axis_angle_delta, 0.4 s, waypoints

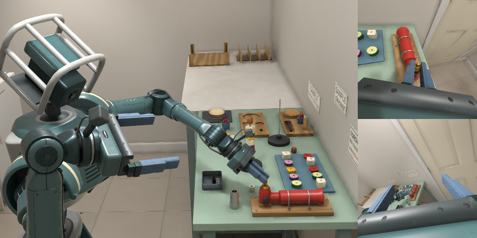R 361 -385 1406, 85 49 -17, 42 -84 -34, 110. L 624 176 999, 74 -32 -59, -41 -91 0, 13. Base. Camera 455 -1131 1754, -7 92 -38, 100 5 -6

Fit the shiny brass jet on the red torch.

right position: 0.0 0.0 0.0
left position: 0.0 0.0 -1.1; rotation: 0.14 -0.59 0.80 0.1; gripper: 0.1
base: 0.0 0.0 0.0
